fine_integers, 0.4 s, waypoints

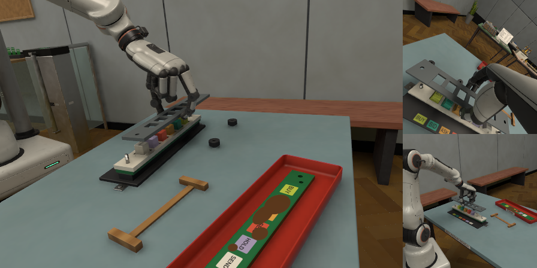R 533 303 958, 1 1 -100, 98 19 1, 57, tips 21 26 177, 34 104 178, 9 104 178, -14 60 80, -31 59 72. Base. Camera 1041 -253 1182, -56 74 -37, 82 57 -9
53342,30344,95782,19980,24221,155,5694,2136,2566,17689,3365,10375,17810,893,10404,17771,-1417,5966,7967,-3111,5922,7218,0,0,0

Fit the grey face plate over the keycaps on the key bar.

51710,27630,93632,19902,24308,-9,4207,2236,3714,17561,3288,9689,17705,878,10016,17665,-1463,6028,7926,-3064,5931,7169,-14,0,-1
